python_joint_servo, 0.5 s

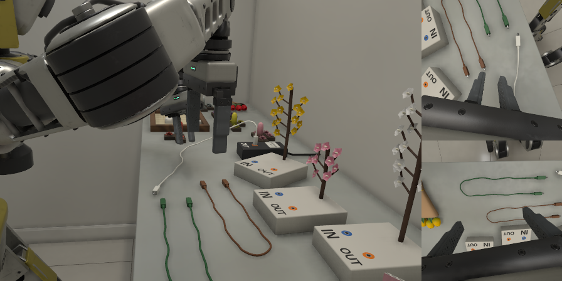R joints 123 59 -96 114 -65 104 -124, 361 -247 224, 0 1 -100, 0 100 1, 110. L joints 60 35 -43 103 -91 97 -77, 438 92 112, -2 -50 -87, -70 63 -34, 25. Torso joints 360. Base. Camera 152 -779 385, 36 89 -29, 93 -37 4
right.servo_j([2.151, 1.037, -1.670, 1.982, -1.132, 1.812, -2.158])
right.gripper.move(0.110)
left.servo_j([1.046, 0.613, -0.752, 1.804, -1.596, 1.695, -1.346])
left.gripper.move(0.025)
torso.move(0.360)
base.move(0.000, 0.000, 0.000)

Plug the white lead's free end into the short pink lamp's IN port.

right.servo_j([2.149, 1.044, -1.671, 1.979, -1.139, 1.818, -2.167])
left.servo_j([0.874, 0.586, -0.743, 1.831, -1.367, 1.663, -1.017])
